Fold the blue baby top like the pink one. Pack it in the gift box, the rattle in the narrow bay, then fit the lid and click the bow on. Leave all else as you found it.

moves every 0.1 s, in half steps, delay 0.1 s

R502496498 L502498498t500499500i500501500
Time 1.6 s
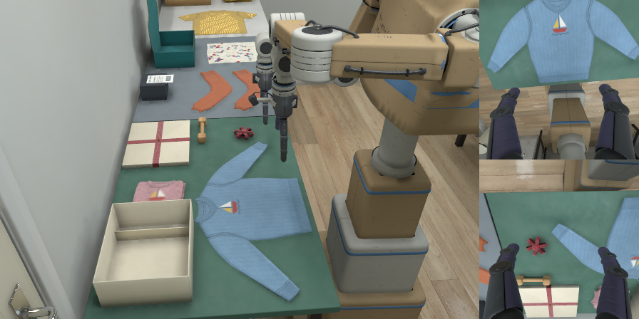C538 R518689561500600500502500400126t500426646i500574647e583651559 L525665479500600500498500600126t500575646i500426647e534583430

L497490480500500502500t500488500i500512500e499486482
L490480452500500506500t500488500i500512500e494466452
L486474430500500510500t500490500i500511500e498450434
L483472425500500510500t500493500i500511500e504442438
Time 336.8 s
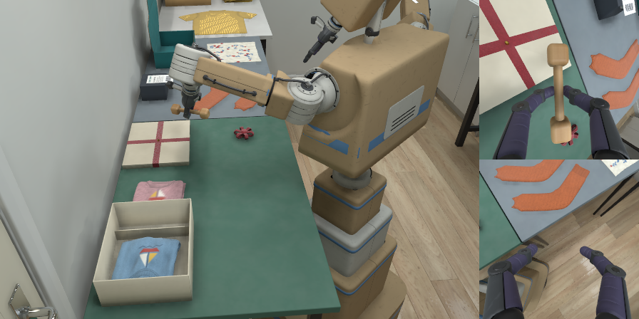C538 R570677648457586525553501585070t500456646i500542646e652604636 L449697575489585551534455582008t500512646i500488646e465616486

L465478476511530496500t500491496i500514494
L465478476514530496500t500493497i500512495e492522469
L465478476514528496500t500494497i500510496e493528478
L465478476513526498500
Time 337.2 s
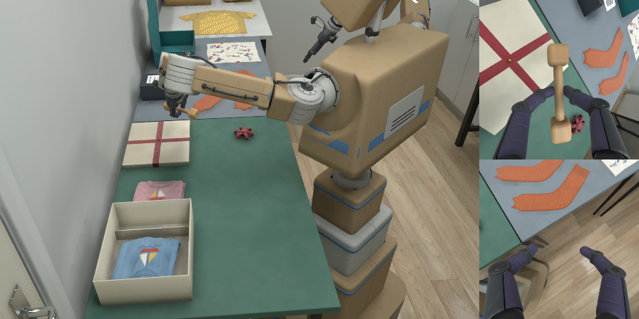C538 R570677648457586525553501585070t500456646i500542646e652604636 L443693571501581559548448571008t500513646i500488646e464618480

L479484485508518499500
Lt500493498
hold
hold
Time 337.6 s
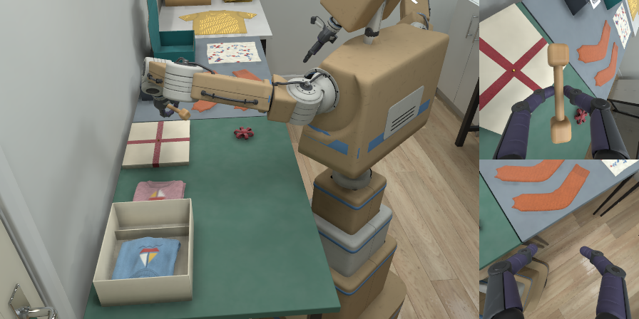C538 R569677648457586526553501585070t500456646i500542646e652604636 L438691568510577563556443561009t500513646i500488646e464620478

hold
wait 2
L504496501
hold
hold
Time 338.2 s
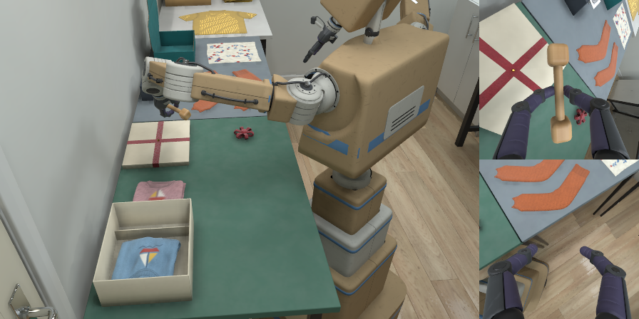C538 R569677648457586526553501585070t500456646i500542646e652604636 L438691568510577563556443561009t500513646i500488646e464620478

hold
B500500502
B500500509
B500500520
B500500532
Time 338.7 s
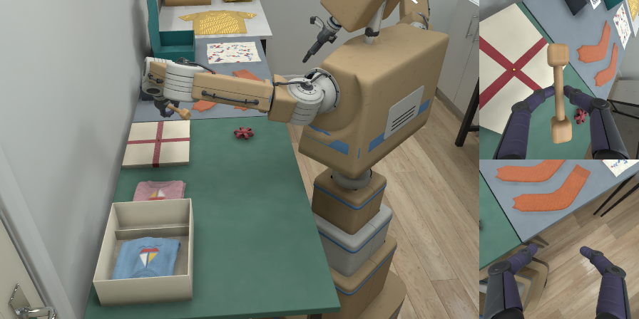C538 R568677647456586525552501586070t500456646i500542646e651604636 L438691567509577563555443561009t500513646i500488646e464620477

B500500543
B500500553
B500500561
B500500567
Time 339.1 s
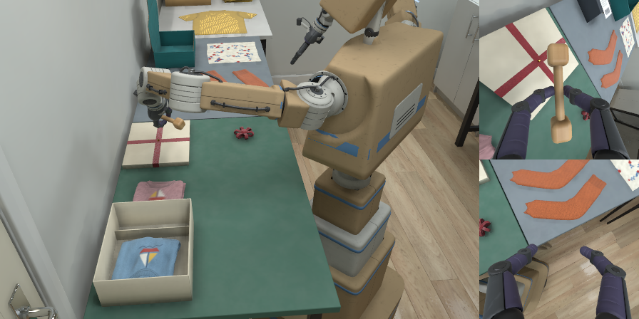C538 R552677644454586519541501591070t500456646i500542646e636604643 L433691548502577563547443568009t500513646i500488646e470620461

B500500572
B500500576
B500500581
B500500581
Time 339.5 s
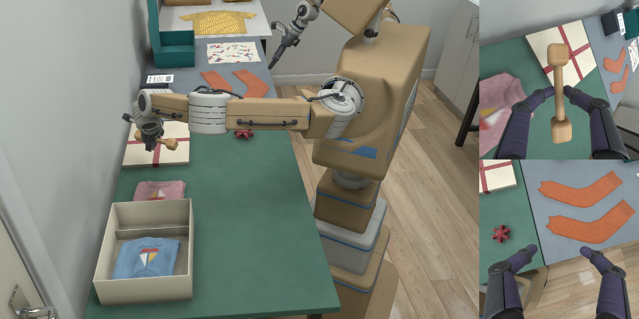C538 R523677631450587508518501598070t500456646i500542646e600604650 L430691509486577562530443577009t500513646i500487646e489620431

B500500579
B500500578
B500500572
B500500566
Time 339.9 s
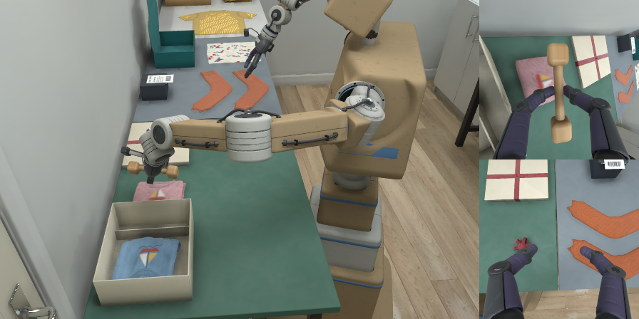C538 R501677614450587498497501600070t500456646i500542646e577604650 L435691476474577558513443581009t500513646i500487646e506620414

B500500559
B500500551
B500500541
B500500531
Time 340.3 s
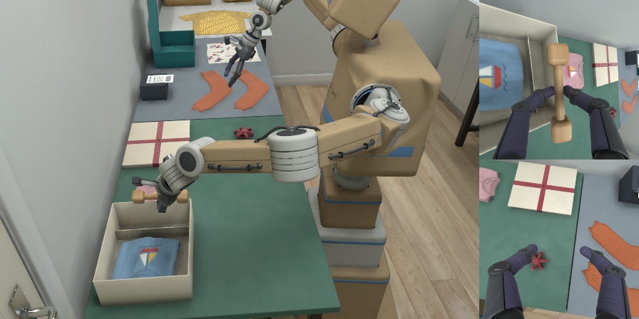C538 R486677597451587489480501598070t500456646i500542646e554604645 L445691449464577553499443582009t500513646i500488646e525620401

B500500519
hold
B506494502
B515484500
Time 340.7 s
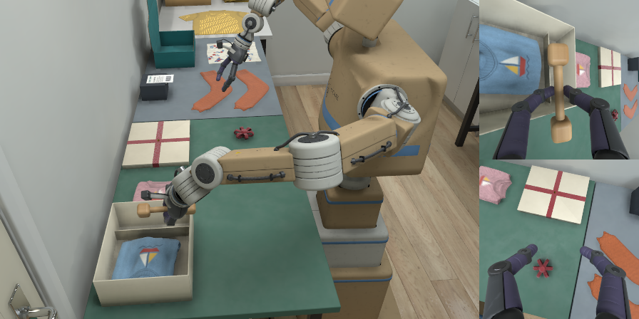C538 R481677590452587486473501596070t500456646i500542646e545604643 L450691440461577550493443582009t500513646i500488646e533620397

B522476500
B522476500
B516483500
hold
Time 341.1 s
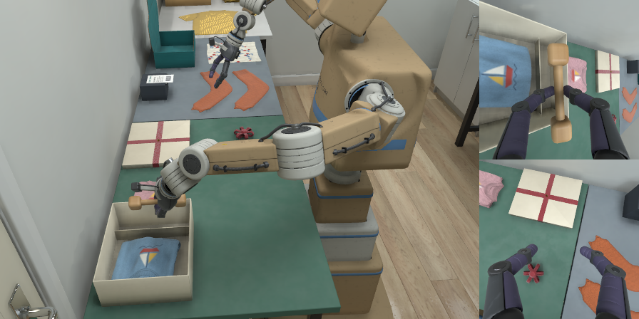C538 R472678599452587485473502596070t500456646i500542646e537605651 L441691449461577550493444582009t500513646i500488646e525620406

hold
Lt500493497i500509497
hold
hold
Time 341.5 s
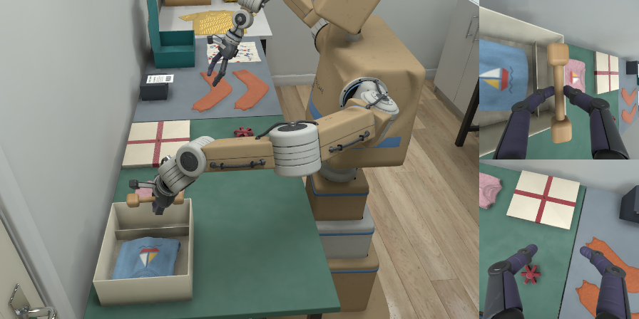C538 R472677599452586486473501596070t500456646i500542646e536604653 L441690449461577550493443582009t500513646i500487647e524620407

hold
hold
hold
hold
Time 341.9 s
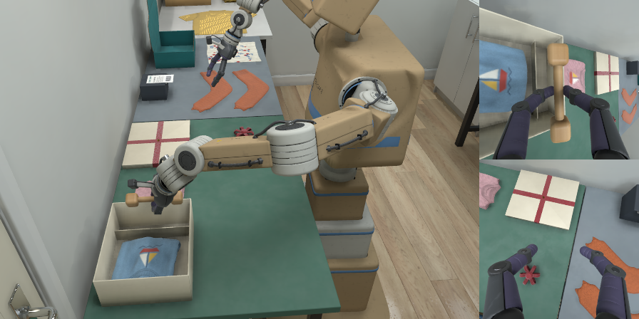C538 R471677600452586486473501596070t500456646i500542646e536604653 L440691450461577550493443582009t500513646i500487647e524620407

hold
L494518508
L487540515500502500500
L483550519500504500500
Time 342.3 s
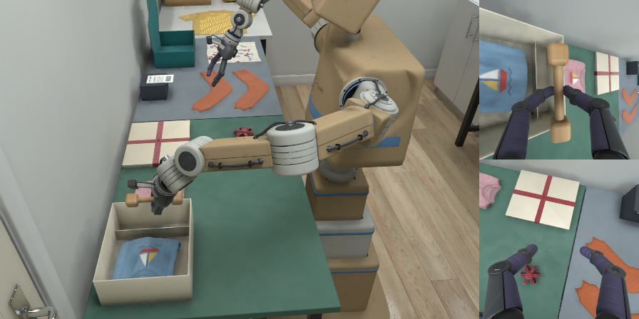C538 R471677600452586486473501596070t500456646i500542646e536604652 L440692450461577550493443582009t500512646i500487647e523621408

L485546517t500492497i500513495
L492536510t500490496i500515494
L498528504t500489495i500517492
L502524502t500494497i500510496
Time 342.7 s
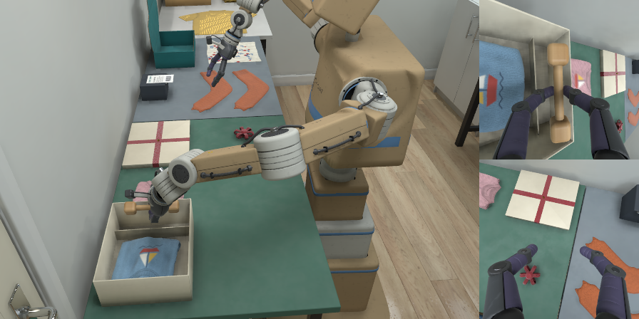C538 R471677600452586486473501596070t500456646i500542646e536604652 L436702453462577551495443582008t500512646i500487647e518627412

L502522502
L500524502
L500522502
L502524502
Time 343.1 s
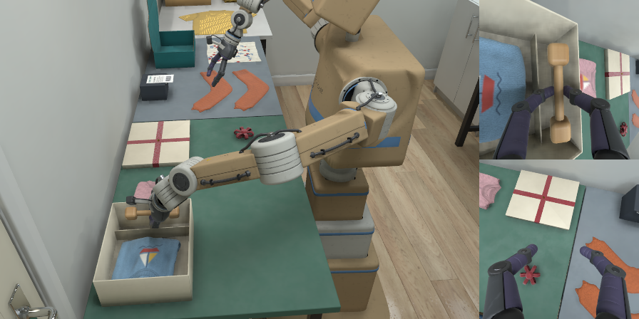C538 R471677600452586486473501596070t500456646i500542646e536604653 L436708454462577551495443582009t500513645i500487646e517631414

L502520500
L502512502
hold
hold
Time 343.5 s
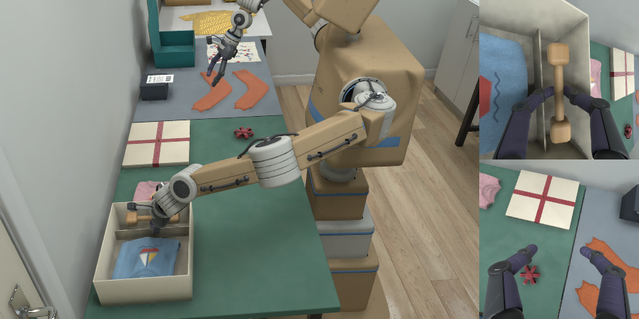C538 R471677600452586486473501596070t500456646i500542646e536604653 L435713454462577551495443582009t500513645i500487646e516634415

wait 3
L504496498
hold
L502496498
hold
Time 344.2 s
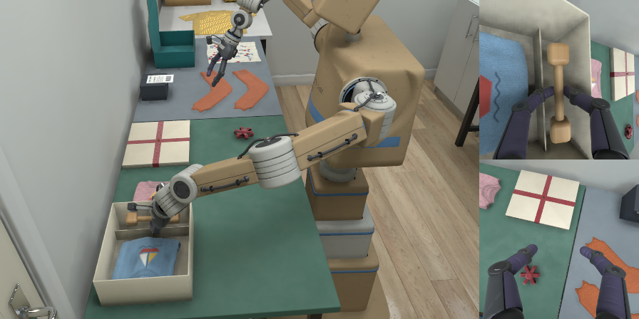C538 R471677600452586486473501596070t500456646i500542646e536604653 L436713454462577551495443582009t500513645i500487646e516634414

hold
L504500502
L504502504
L502502506
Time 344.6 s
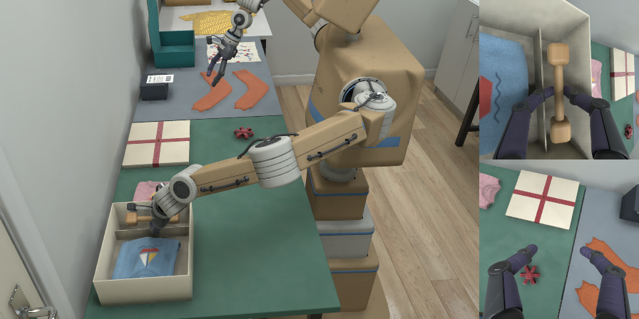C538 R471677600452586486473501596070t500456646i500542646e536604653 L435713454462577551495443582009t500513645i500487646e516634415

L502502506
hold
hold
Lt500492497i500512495
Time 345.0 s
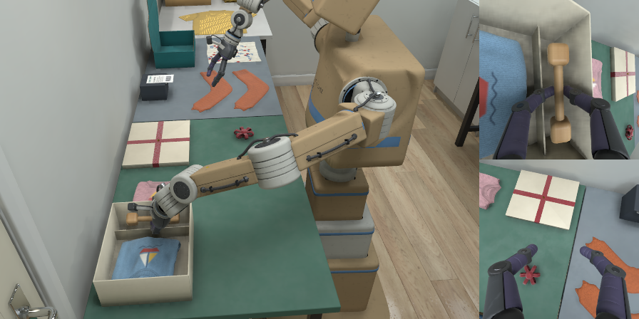C538 R471677600452586486473501596070t500456646i500542646e536604653 L435714455462577551495443582009t500513645i500488646e516635415

Lt500491497i500513495
Lt500493498i500511496
Lt500498499i500504499
Lt500501500i500499500
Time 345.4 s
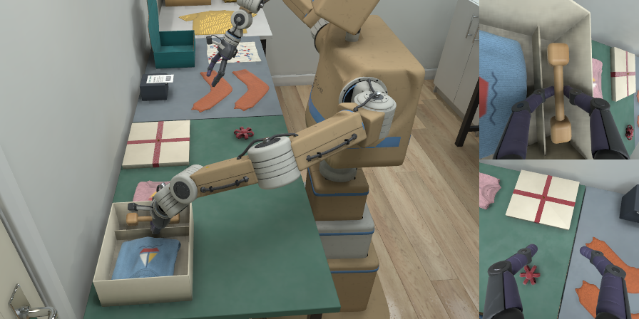C538 R471677600452586486473501596070t500456646i500542646e536604652 L435714455462577551495443582008t500513646i500488646e516635415

Lt500503500i500496500
Lt500504499i500494500
hold
Lt500502500
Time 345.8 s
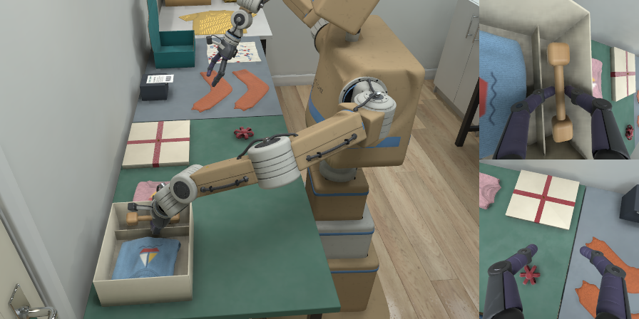C538 R471677600452586486473501596070t500456646i500542646e536604652 L435714455462577551495443582013t500516646i500487646e516635415

Li500494501
Li500493501
Li500493502
Li500492502
Li500492503
Li500491503
hold
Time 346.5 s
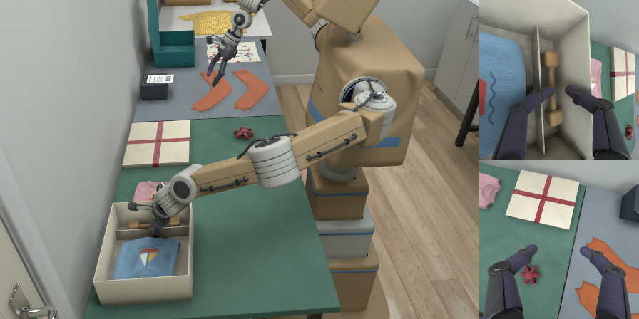C538 R471677600452586485473501596070t500456646i500542646e536604652 L435714455462577551495443582017t500518646i500485646e516635415

Li500491503
Li500490503
hold
R500498500t500505500i500495500 L502500498i500490502
R492506500498498502500t500510500 L504490496i500490502
R482514499496496502500t500504500i500495500 L504480492i500489502
R476516501494496502500t500505500i500495500 L504474492
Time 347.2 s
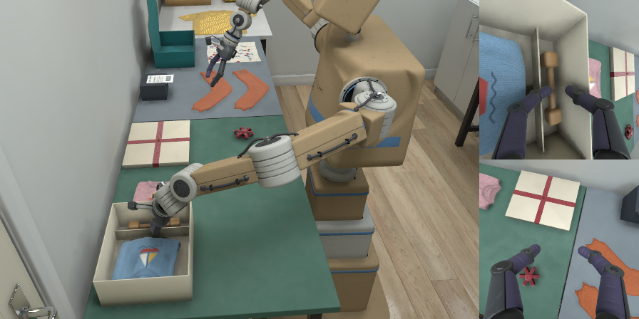C538 R470678600452586484472502596059t500463646i500539646e536605653 L436712455462577551495444582022t500518646i500479647e516634415

R474518501494494502500t500503499i500497500 L504468494500502502500i500497500
R466526501492492504500t500507499i500492499 L510456494496506506500i500504499
R454534502490490506500t500502500i500497500 L516446489490508510500t500501500i500506499
R448538502488490506500t500499500i500500501 L518440489488510512500i500506499
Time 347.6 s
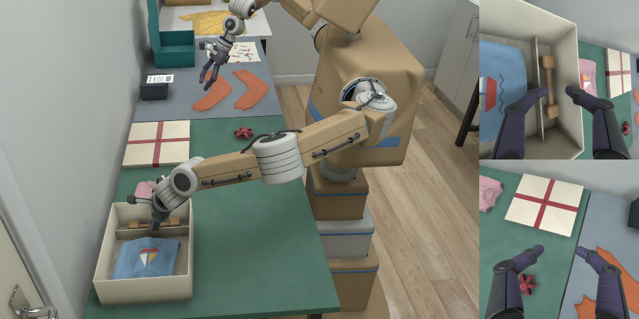C538 R462684600451584478467506594048t500468646i500532646e534610654 L437705453461577550498445584025t500518646i500476648e518630412

R450536502488490506500i500502500 L518444491489510514500
R452536502488490506500i500501500 L522452497487512517500
R452536502488492506500 L526462503485516519500
R454534502488492506500 L528470507483516519500
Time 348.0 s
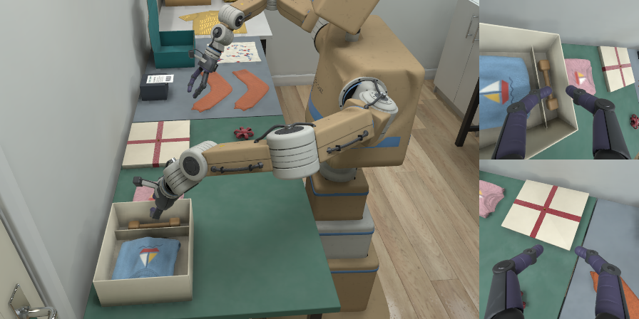C538 R451692600450581467460512591051t500466646i500534646e530617653 L440695451455577546511454588022t500519646i500480647e524622406

R452536500490490506500 L528470509483516521500e525490479
R454536502490490504500 L528470509483516521500e525494479
R454534500488490504500 L528470507483514521500
R454534500488492506500 L528468507483514521500
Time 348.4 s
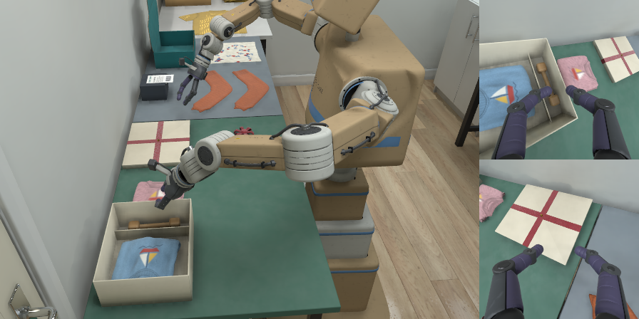C538 R441700600451576458454518587051t500466646i500534646e525624650 L446689453448575541528469591022t500519646i500481647e530619401

R458532500490492506500 L526472507485514519500
R474518501 L518482503490510510500
L508492502
hold
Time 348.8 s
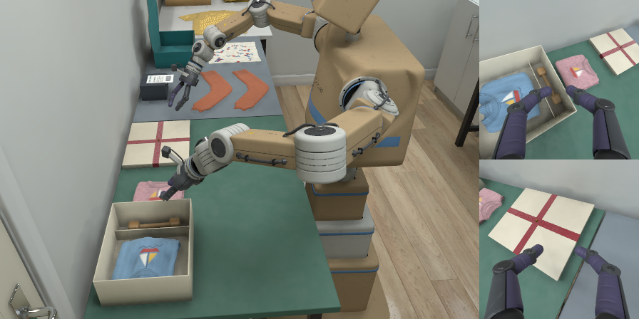C538 R433706600451573452449522583051t500466646i500534646e519631645 L450684454444573539537481591022t500519646i500481647e535617398

hold
L497504532t500506500i500494500
L494512564t500515500i500486500
L491516582
